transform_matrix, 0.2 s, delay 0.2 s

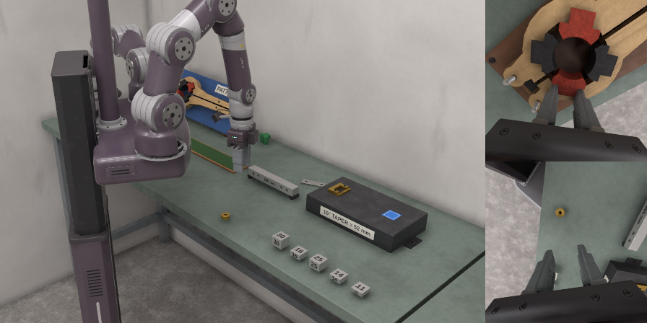R 300 -42 193, 0 -1 -100, 61 79 -1, 38. L -118 687 58, 1 0 -100, -26 -96 -1, 27. Base. Camera -35 -1544 961, 20 88 -44, 98 -22 0
right matrix: -0.793 0.609 -0.001 0.300 0.609 0.793 -0.006 -0.042 -0.003 -0.006 -1.000 0.193; gripper: 0.038
left matrix: 0.965 -0.264 0.008 -0.118 -0.264 -0.965 0.003 0.687 0.007 -0.005 -1.000 0.058; gripper: 0.027
base: 0.000 0.000 0.000

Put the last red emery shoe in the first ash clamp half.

right matrix: -0.793 0.609 -0.003 0.300 0.609 0.793 -0.006 -0.042 -0.001 -0.006 -1.000 0.193
left matrix: 0.965 -0.264 0.009 -0.117 -0.264 -0.965 0.002 0.686 0.008 -0.004 -1.000 0.057; gripper: 0.043
